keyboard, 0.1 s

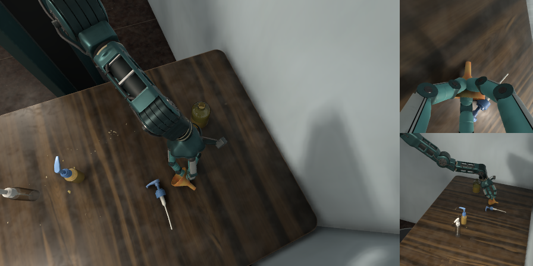R 11 635 107, 8 83 -56, -63 -39 -67, 0, tips 0 -8 152, 6 4 152, -8 5 152. Camera 685, 7 94 34, 100 -7 0

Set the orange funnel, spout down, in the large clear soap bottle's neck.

> r5 j1
